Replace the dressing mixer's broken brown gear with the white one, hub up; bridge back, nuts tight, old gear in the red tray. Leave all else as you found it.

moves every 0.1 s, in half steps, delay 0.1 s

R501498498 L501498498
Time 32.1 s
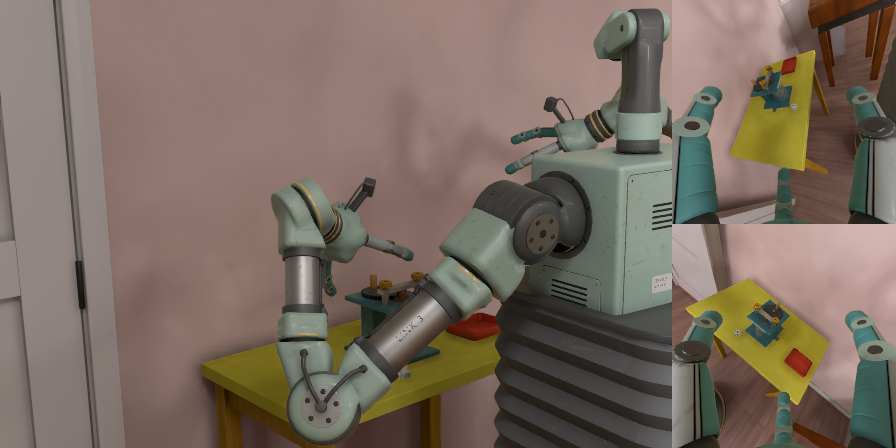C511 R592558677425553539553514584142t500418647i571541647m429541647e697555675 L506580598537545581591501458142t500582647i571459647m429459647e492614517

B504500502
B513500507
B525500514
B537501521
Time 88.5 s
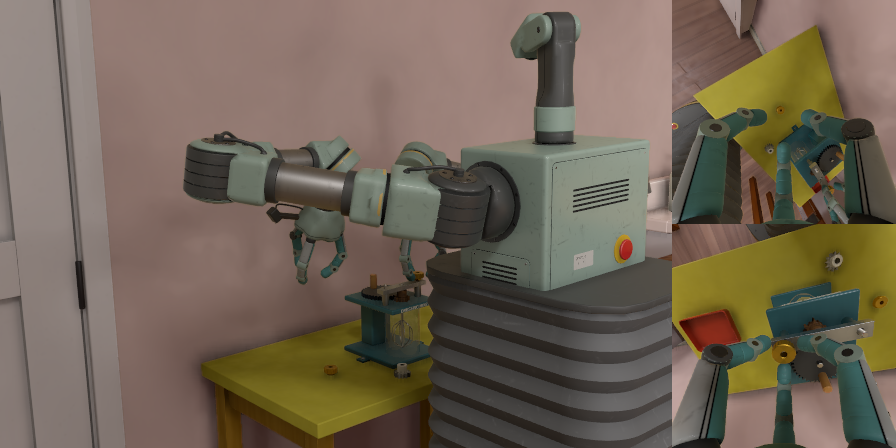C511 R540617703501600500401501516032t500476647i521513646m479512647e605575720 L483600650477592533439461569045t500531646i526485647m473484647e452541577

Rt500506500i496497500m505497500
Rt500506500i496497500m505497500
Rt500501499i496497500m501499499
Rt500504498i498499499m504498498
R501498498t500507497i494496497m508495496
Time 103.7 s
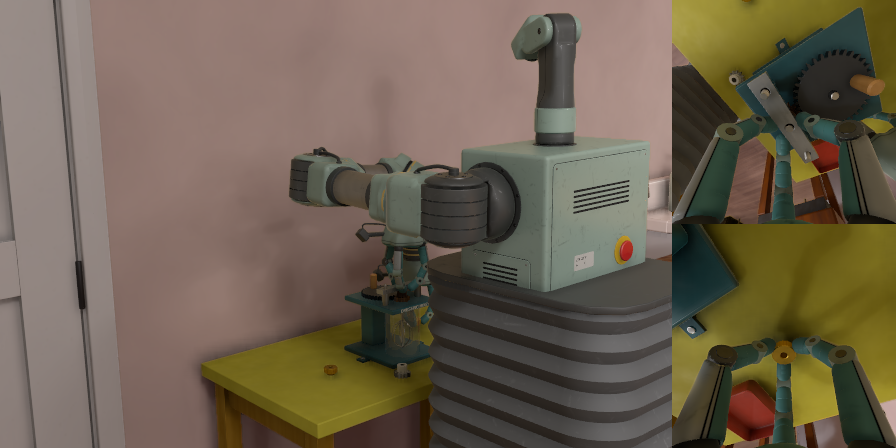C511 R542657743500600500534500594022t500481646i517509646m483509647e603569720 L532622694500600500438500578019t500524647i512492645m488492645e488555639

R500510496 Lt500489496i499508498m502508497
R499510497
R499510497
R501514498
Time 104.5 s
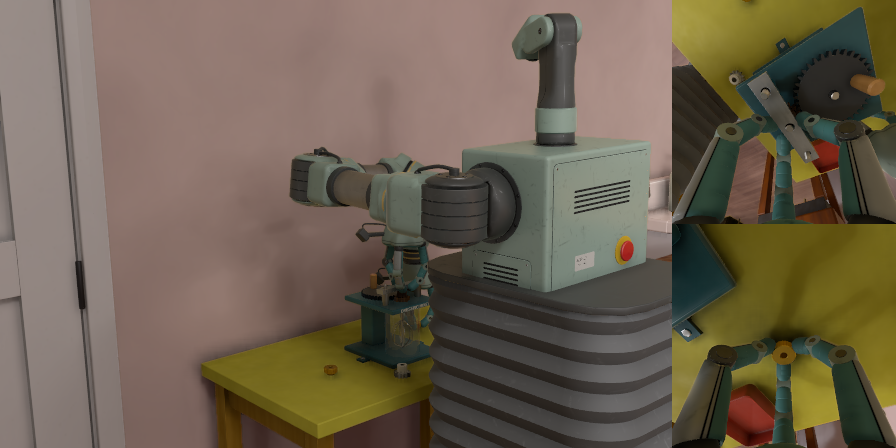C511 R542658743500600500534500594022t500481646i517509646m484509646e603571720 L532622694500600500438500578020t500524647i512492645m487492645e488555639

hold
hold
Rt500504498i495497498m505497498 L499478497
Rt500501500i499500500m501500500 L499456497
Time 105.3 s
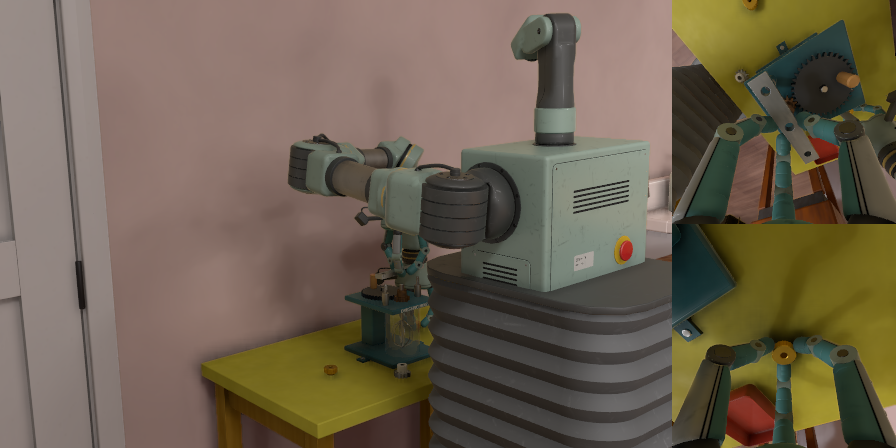C511 R542658743500600500534500594027t500478646i519510646m482510647e603570720 L531611694500600501438499578019t500524647i512492645m489492645e488549638

R499476497t500498500i502501500m497502500 L398472476515500510500
R498452495m497502500 L376492472521500512500
R499424488504502502500 L365504472523500513500
R499404479506502505500i501501500 L365508472523500513500
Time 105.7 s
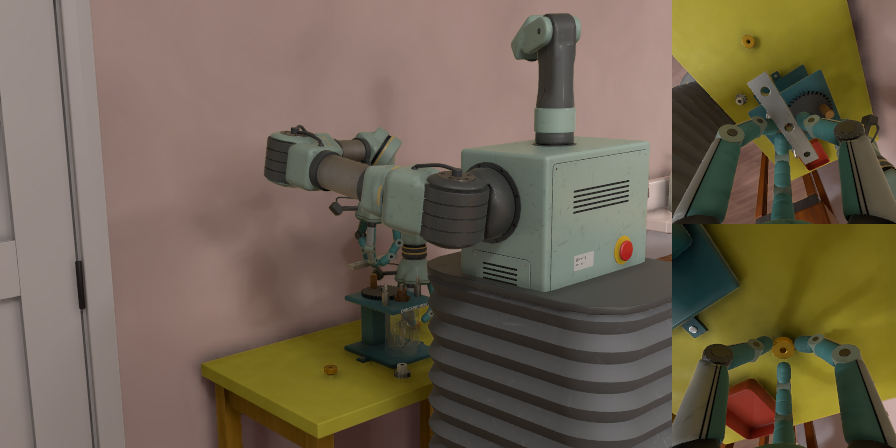C511 R542654743500600500533500594031t500476646i520511646m479512647e603569720 L514607691494599510438488578017t500524647i510491645m490491644e478544629

R498384468511502510500t500499500i501501500 L365510472523500513500
R495374455514500513500 L370510471523500513500
R492368447516502517500 L375508474523500513500
R491366445518502518500 L388508476519500511500
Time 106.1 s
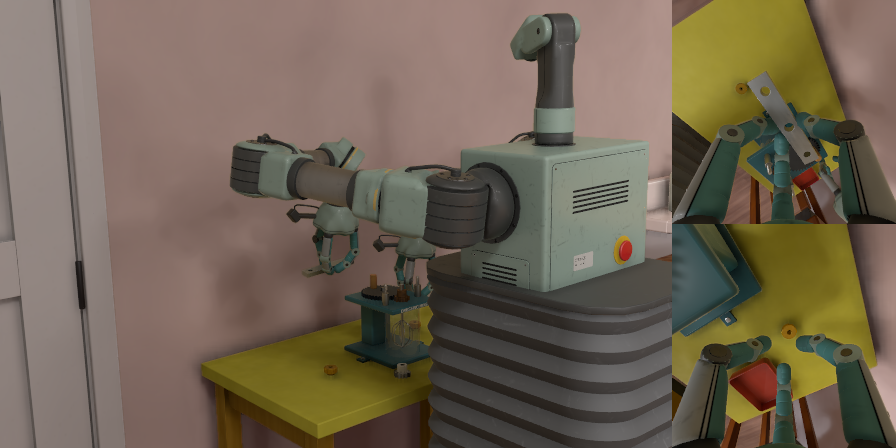C511 R541635738494600507535496594034t500475646i521512646m478512647e610557722 L491609687487596524440473575017t500524647i510491645m490491644e465546614

R490366442518502518500 L410506480515500510500
R490372438516500517500 L436504485510500507500
R485394420513500515500 L466500493506500505500
R481424400506500512500
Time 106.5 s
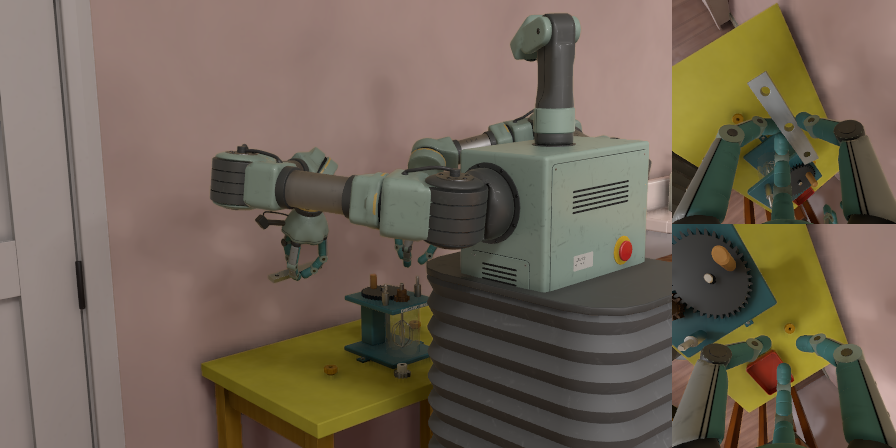C511 R538613728484597518536489593034t500475646i522512646m478512647e617544722 L475610685483593532441464572017t500523647i510491645m490491644e458549602

R475464380494502499500
R470496371481502484500
R469520375472502471500
R471534389469500468500
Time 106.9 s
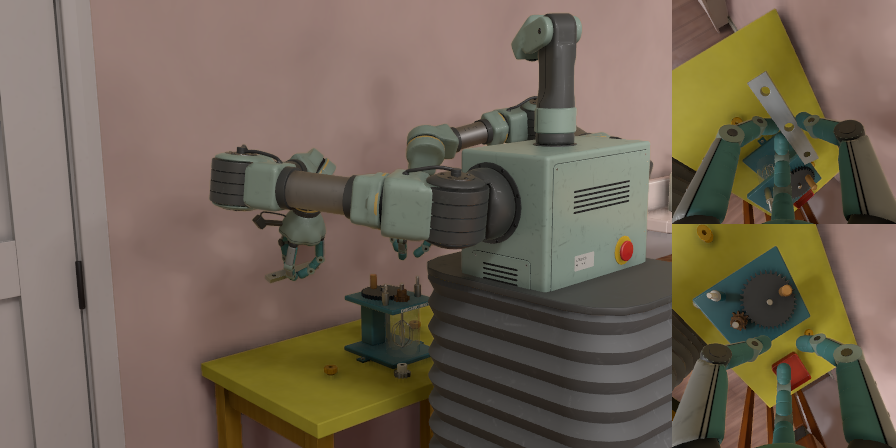C511 R534607708485598514537492593034t500475646i522512646m478512647e611538721 L475610685482593533442463572017t500523647i510491645m490491644e457549601

R480546422475500473500
R489552453485500484500
R500554482
R503550493t500504500i497499500m504498500
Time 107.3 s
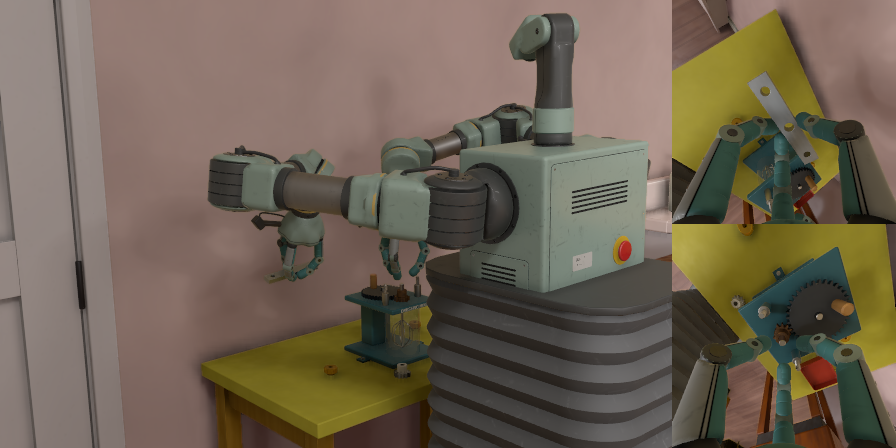C511 R530616695500600501536499593034t500475646i522512646m478512647e595543718 L474611685482593533441463572017t500523647i510491645m490491644e457549601

R504546500
R503540499t500504500i497498500m505497500
R500526500t500504501i497498501m505497500
R501512498500502500500t500504501i497498501m505497500
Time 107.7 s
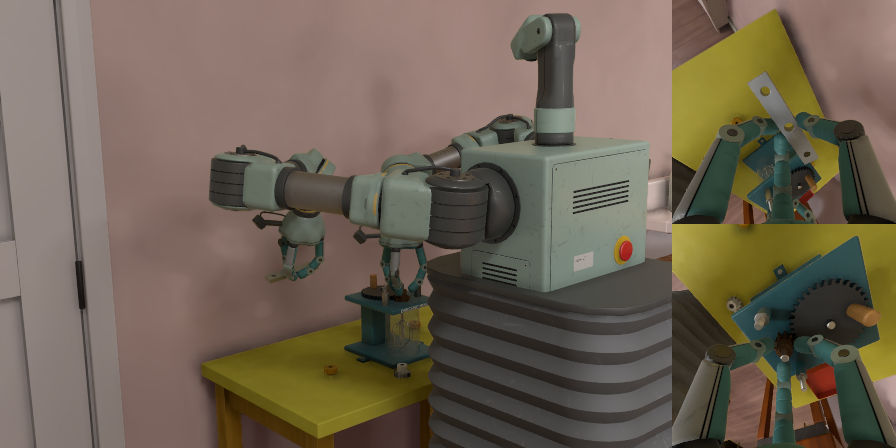C511 R531623695500600500537500593026t500479646i519511646m482510647e595547718 L474610685482593533441463572017t500523647i510491645m490491644e457549601

Rt500505500i496498500m505497500
Rt500506500i495497500m501500500
Rt500506500i495497500
Rt500502499i497499499m504498498
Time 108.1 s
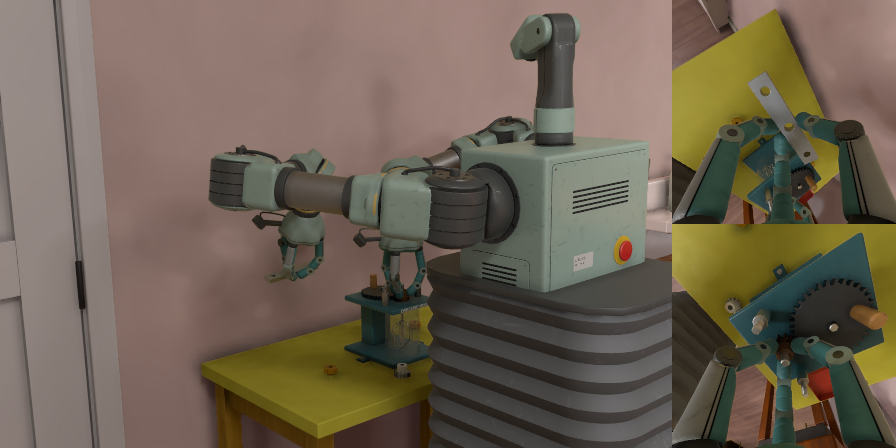C511 R530624695500600500537500593018t500484647i516509647m485509647e595548718 L474610685482593533441463572017t500523647i510491645m490491644e457549601

Rt500504497i494496496m509494496
Rt500506496i492495495m511493495
hold
R503498499i492496496m509495496
L505496498
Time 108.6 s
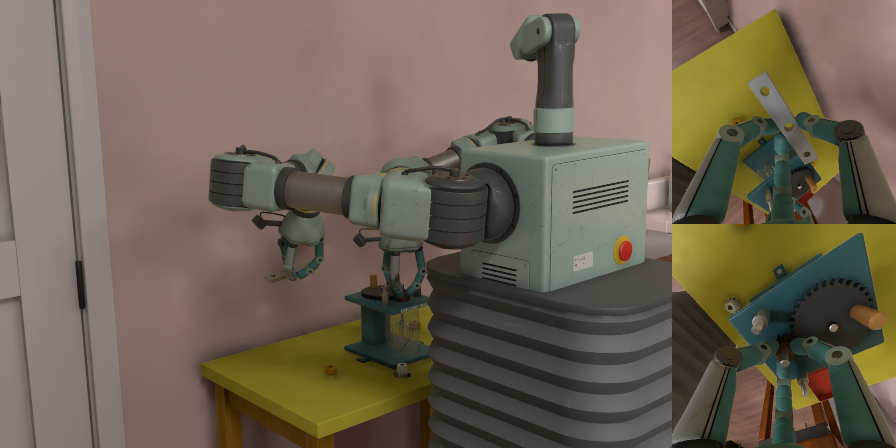C511 R530624695500600500537500593016t500485647i515508647m486508647e595548718 L474610685482593533441463572017t500523647i510491645m490491644e457549601

R502498501
hold
hold
R503478499
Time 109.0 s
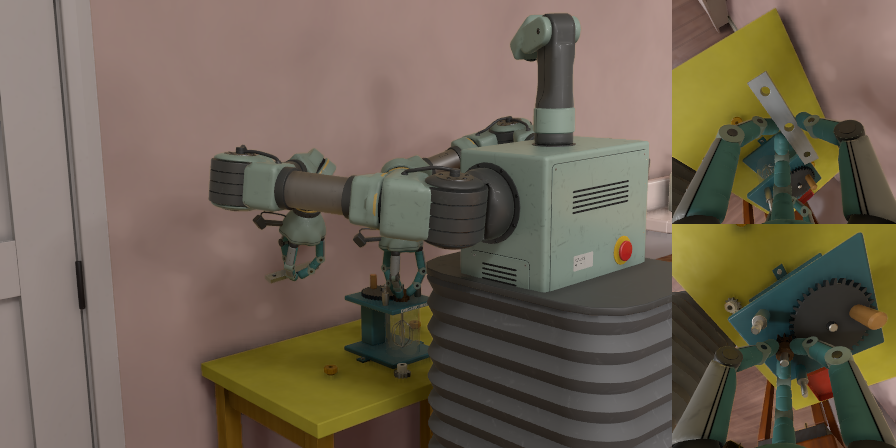C511 R530624695500600500537500593016t500485647i515508647m486508647e595548718 L475610685482593533441463572017t500523647i510491645m490491644e457549601

R503458499
R503436499
R503426499
R506420501
